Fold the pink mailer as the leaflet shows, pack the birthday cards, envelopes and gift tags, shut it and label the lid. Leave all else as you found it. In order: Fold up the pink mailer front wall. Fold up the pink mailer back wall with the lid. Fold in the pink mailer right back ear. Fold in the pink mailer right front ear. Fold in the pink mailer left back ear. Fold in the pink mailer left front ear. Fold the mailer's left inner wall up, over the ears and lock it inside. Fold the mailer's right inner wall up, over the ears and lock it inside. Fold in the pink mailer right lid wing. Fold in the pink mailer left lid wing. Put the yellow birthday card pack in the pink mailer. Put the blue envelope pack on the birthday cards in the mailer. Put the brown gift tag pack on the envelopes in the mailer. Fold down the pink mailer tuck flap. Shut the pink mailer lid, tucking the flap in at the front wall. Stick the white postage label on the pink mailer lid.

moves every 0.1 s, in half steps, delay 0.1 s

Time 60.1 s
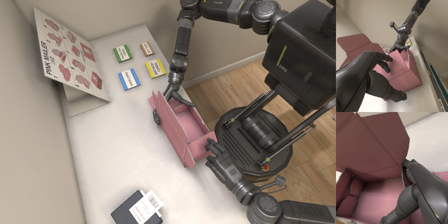C560 R502679346541541419409515461096t517466609i521627610m504628611r487628607l470623586e523643469 L533673302469580551542559431082t519499626i525393624m506410626r490461564l479462557e631654252

Rt482512505 Li498502501m500484499r500499501
Lm500485499r500499501
Li500501500m500488498r500499501
Li501499500m500491499r500499501
Ri500496502 L500500504t500497501i501502501m500498500
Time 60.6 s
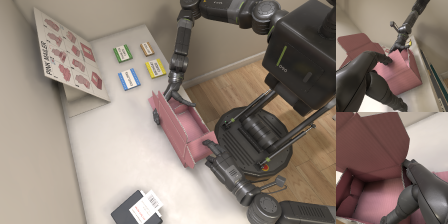C560 R501679346541541419409514461096t517466609i521627610m504628611r487628607l470623586e523643469 L533673301469581551542559431096t515512623i523395625m506392625r490460565l478461560e631654252

L497498508i500502501m500501500r500500501
L497496512498500498500t500495501i500505501m500506500
Ri499497502 L495496511496500498500m500507501
L495496509t500495501i500504500m500507501
L495498509t500497500i500503500m500507501
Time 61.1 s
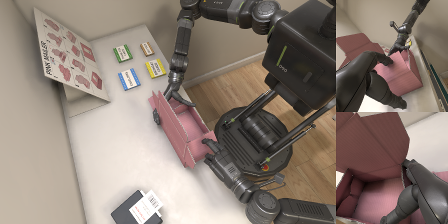C560 R502679346541541419409514461096t517466609i521626610m504628611r487628607l470623586e523643469 L532672303469581550542558431092t515506624i524401626m506397625r490460566l478461560e630654252

L497498510498500498500t500495500i500504500
L497498510496500498500i500504500m500505500
L497498510t500496500i500504500m500505500
L495498509t500496500i500504500m500505500
Ri499497502 L495498509t500495500i500504500m500506501
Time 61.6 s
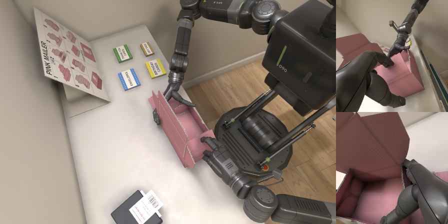C560 R502679346541541419409514461096t517466609i521626610m504628611r487628607l470623586e523642469 L531672305470582548543557430080t515500624i523407626m506403625r490460566l478461560e628653252

L495500509t500495500i500504500m500506500
L497502510t500495500i500504500m500505500
L497504510502500500500t500496500i500504500m500505500
L495504509t500496500i500504500m500505500
Rt482511505 L495506509502500502500t500496500i500505500m500505500
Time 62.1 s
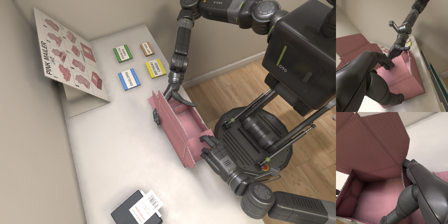C560 R502679346541541419409514461096t517466609i521627609m504628611r487628607l470623586e523643469 L529672308470582549543558431066t515493624i523413625m506410625r490460566l478461560e627654253

L495506509502500502500t500496500i500505500m500505500
L495506509t500496500i500505500m500505500
L495506509t500496500i500505500m500505500
Ri500497503 L495506509493500495500t500496500i500505500m500505500
Rt481511505 L497508510483500490500t500496500i500505500m500505500
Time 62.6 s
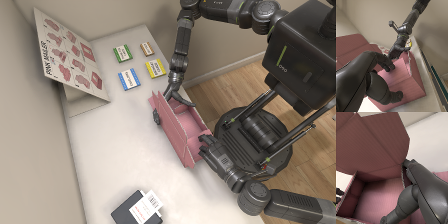C560 R502679346542541419409515461096t517466609i521627609m504628611r487628607l470623586e523643469 L528673310469581550542559431054t515488624i523419625m506417625r490460566l478461560e626655254

L497508510476500485500t500496500i500505500m501505500e477454491
L497510508470500482500t500496500i500505500m501505500
L498510504468500480500t500496500i500504500m500505500
L500510504468500480500t500496500i500505500m500505500
Ri499496502 L500512502470500480500t500496500i500501500m500500501
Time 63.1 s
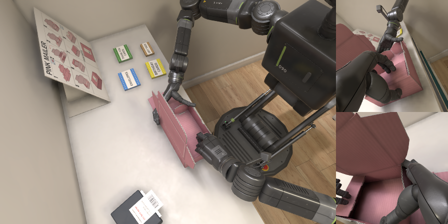C560 R501679346541541419409515461096t517466609i521627610m504628611r487628607l470623586e523643469 L527676311482594529549534420043t515482624i523425626m506422625r490460566l478461560e619645253

Rt481511504 L500512500472500483500t500496500i500499500m500499500
L500510500474500483500t500496500
L500510500472500483500t500499500i500502500m500502500
L498510502470500482500t500495498i500505499m500505499r500500499l501500499e460456517
L497510506470500482500r500500498l501500498
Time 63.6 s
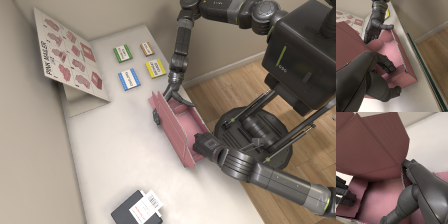C560 R501679346541541419409515461096t517466609i521627610m504628611r487628607l470623586e523643469 L528680311498600503552504415038t516477624i523426625m506422625r490460566l478461560e610635255

L497510506470500480500t500495499i500504499m500504499r500500497
L498510504474502483500i500502500l500499498
L500506500489512495500r500499498
L503502494507516505500t500497500i500501501
L505502491519512510500t500495499i500502500m500502500
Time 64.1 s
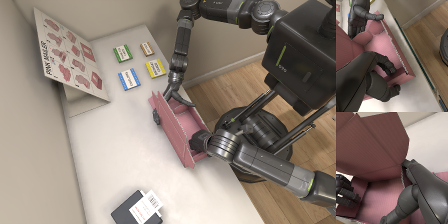C560 R501679346541541419409515461096t517467609i521626610m504628611r487628607l470623586e523643469 L527682311509598484547482414029t516473623i523430624m506427624r490459563l479460557e600628261

L505502489525504513500t500497499i500503500l500500499
Ri500497501 L505500491528500515500t500498500
L505498491530500516500i500504500m500502500e543532479
L507498491530500516500t500497500
L507498491528500515500t500495499i500506499m500503500
